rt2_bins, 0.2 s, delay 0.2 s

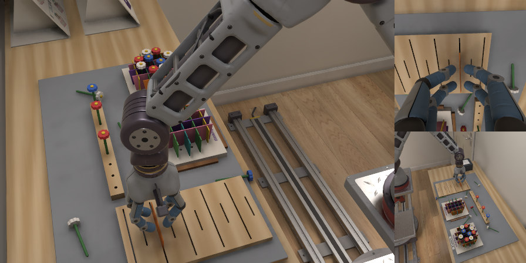R 782 -150 77, 0 0 -100, 100 0 0, 14, tips 18 -15 147, 18 15 147, -18 15 147, -18 -15 147. Base. Camera 862 333 777, -23 -68 -70, -95 32 0

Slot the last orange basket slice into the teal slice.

0 128 128 126 129 128 127 255 128 131 128 128 125 128 128 126 128 128 130 128 128 128 128
